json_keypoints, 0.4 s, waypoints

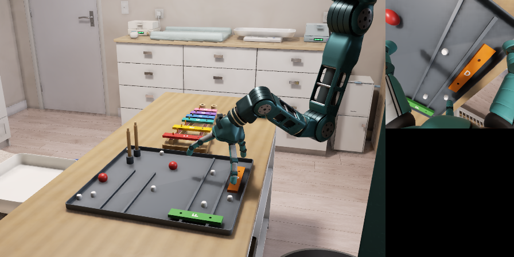R 339 314 830, 17 5 -98, -95 -28 -17, 148, tips 0 -105 138, 91 53 139, -91 53 139. Base. Camera -165 1290 1366, 49 -79 -35, -85 -53 0
{"arm": {"points": [318.6, 308.6, 948.6, 418.0, 337.3, 845.0, 259.4, 291.0, 815.8], "thumb": [0.0, -105.2, 137.8], "index": [91.4, 52.8, 139.1], "middle": [-91.3, 52.7, 139.3]}, "base": [0.0, 0.0, 0.000]}

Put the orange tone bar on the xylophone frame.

{"arm": {"points": [318.4, 308.4, 944.5, 417.7, 337.2, 840.8, 259.0, 291.2, 811.8], "thumb": [0.0, -105.1, 137.8], "index": [91.5, 53.3, 138.9], "middle": [-91.4, 53.2, 139.1]}}
